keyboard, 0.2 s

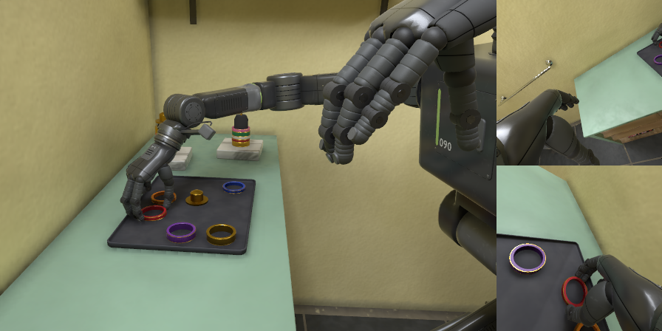R -195 380 725, 2 100 -3, -71 -1 -70, 52, tips 15 14 124, 24 81 125, 6 81 125, -10 40 62, -21 39 56. L 126 88 296, 0 100 0, 99 0 14, 96, tips 15 12 123, 21 -106 124, 4 -106 125, -13 -107 122, -28 -104 102. Base. Camera 1179, 1 36 93, 100 -2 0

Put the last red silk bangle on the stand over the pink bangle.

R> r20 w2 x15 index 0 -1 0 middle 0 -1 0 ring 0 0 -1 little 0 1 -1
